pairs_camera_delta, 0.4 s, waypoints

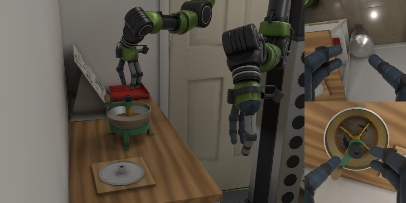R -85 -66 1226, 1 94 34, 63 26 -73, 43, tips 0 -31 146, 12 30 147, -12 30 147. L 211 98 793, 1 94 34, 3 34 -94, 39, tips 0 29 146, 12 -28 147, -12 -27 147. Base. Camera 569, -1 -94 -34

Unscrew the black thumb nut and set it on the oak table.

R: position x=-2 y=+22 z=+3 rotation rx=-0.4 ry=+0.0 rz=+0.1 grip=+1 thumb thumb_x=+0 thumb_y=+0 thumb_z=+0 index index_x=+0 index_y=+0 index_z=+0 middle middle_x=+0 middle_y=+0 middle_z=+0 | L: position x=+0 y=+0 z=+0 rotation rx=+0.1 ry=+0.0 rz=+0.0 grip=+1 thumb thumb_x=+0 thumb_y=+0 thumb_z=+0 index index_x=+0 index_y=+0 index_z=+0 middle middle_x=+0 middle_y=+0 middle_z=+0 | base forward=+0 left=+0 turn_left=+0.0
